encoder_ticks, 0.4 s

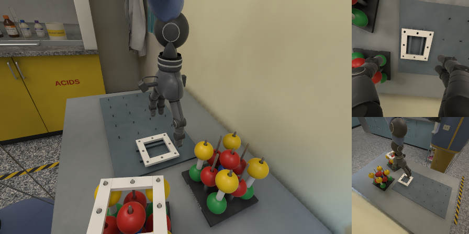R joints 115 33 -119 104 -71 15 61, 771 -188 150, 1 -1 -100, -12 99 -1, 137, tips 0 -81 177, 15 78 178, -15 78 178. Torso joints 688. Base. Camera 628 -567 471, 34 74 -59, 93 -35 9
3355,2427,694,3232,1238,2224,2746,137,0,-81,177,15,78,178,-15,78,178,688,0,0,2048

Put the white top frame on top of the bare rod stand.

3318,2429,699,3268,1260,2180,2818,136,0,-81,177,15,78,178,-15,78,179,688,0,0,2048
